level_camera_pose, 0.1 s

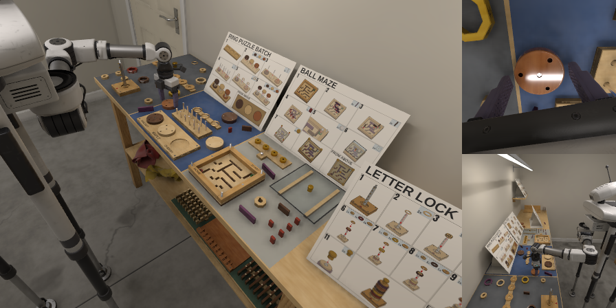R -256 668 1118, 0 100 0, 78 0 -62, 80. Base. Camera 696, 3 66 75, 100 -4 0
R436667529500600500578500438080 B500500500

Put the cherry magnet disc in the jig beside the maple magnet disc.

R436669529500600500578500438080
